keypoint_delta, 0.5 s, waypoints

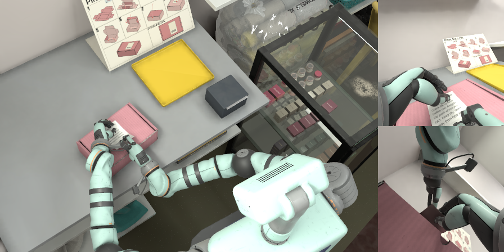R -127 1396 700, -60 42 67, -24 -90 36, 0, tips 12 38 103, 17 44 105, 3 46 104. L -169 1381 749, 37 74 56, 62 26 -74, 7, tips 12 -30 105, 18 -49 105, 4 -49 105. Base. Camera 2340, 6 87 48, 100 -7 0

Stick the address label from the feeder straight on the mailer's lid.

R500501500t502509496i500492496m501497498 L503524494503502496497499502t500500500i500500500m500500500 B500500500
